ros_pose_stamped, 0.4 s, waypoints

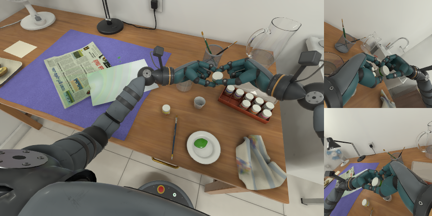R 487 -44 946, -12 88 -45, 99 14 0, 15, tips 12 24 125, 16 64 125, 6 45 63, -10 43 56, -22 41 51. L 487 -33 920, -23 -97 -9, -97 23 1, 9, tips 12 -31 124, 27 -66 126, 7 -45 62, -10 -43 56, -22 -42 51. Camera 120 21 1281, 50 17 -85, 32 -95 0
right_pose: {position: {x: 0.4865, y: -0.0437, z: 0.9460}, orientation: {x: -0.558, y: -0.644, z: -0.344, w: 0.395}}
right_gripper: {position: 0.0152}
right_thumb: {thumb_x: 0.0118, thumb_y: 0.0242, thumb_z: 0.1246}
right_index: {index_x: 0.0156, index_y: 0.0640, index_z: 0.1255}
right_middle: {middle_x: 0.0065, middle_y: 0.0448, middle_z: 0.0629}
right_ring: {ring_x: -0.0101, ring_y: 0.0430, ring_z: 0.0560}
right_little: {little_x: -0.0217, little_y: 0.0413, little_z: 0.0510}
left_pose: {position: {x: 0.4868, y: -0.0334, z: 0.9200}, orientation: {x: 0.462, y: -0.575, z: 0.417, w: 0.531}}
left_gripper: {position: 0.0089}
left_thumb: {thumb_x: 0.0116, thumb_y: -0.0311, thumb_z: 0.1236}
left_index: {index_x: 0.0267, index_y: -0.0655, index_z: 0.1260}
left_middle: {middle_x: 0.0066, middle_y: -0.0447, middle_z: 0.0624}
left_ring: {ring_x: -0.0102, ring_y: -0.0426, ring_z: 0.0559}
left_little: {little_x: -0.0219, little_y: -0.0421, little_z: 0.0511}

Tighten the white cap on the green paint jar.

right_pose: {position: {x: 0.4872, y: -0.0450, z: 0.9453}, orientation: {x: -0.559, y: -0.643, z: -0.343, w: 0.395}}
right_gripper: {position: 0.0000}
right_thumb: {thumb_x: 0.0167, thumb_y: 0.0484, thumb_z: 0.1181}
right_index: {index_x: 0.0185, index_y: 0.0440, index_z: 0.1182}
right_middle: {middle_x: 0.0064, middle_y: 0.0444, middle_z: 0.0630}
right_ring: {ring_x: -0.0102, ring_y: 0.0432, ring_z: 0.0558}
right_little: {little_x: -0.0211, little_y: 0.0405, little_z: 0.0517}
left_pose: {position: {x: 0.4866, y: -0.0328, z: 0.9203}, orientation: {x: 0.460, y: -0.577, z: 0.418, w: 0.530}}
left_gripper: {position: 0.0094}
left_thumb: {thumb_x: 0.0116, thumb_y: -0.0299, thumb_z: 0.1237}
left_index: {index_x: 0.0260, index_y: -0.0667, index_z: 0.1261}
left_middle: {middle_x: 0.0066, middle_y: -0.0447, middle_z: 0.0623}
left_ring: {ring_x: -0.0103, ring_y: -0.0425, ring_z: 0.0558}
left_little: {little_x: -0.0216, little_y: -0.0421, little_z: 0.0511}
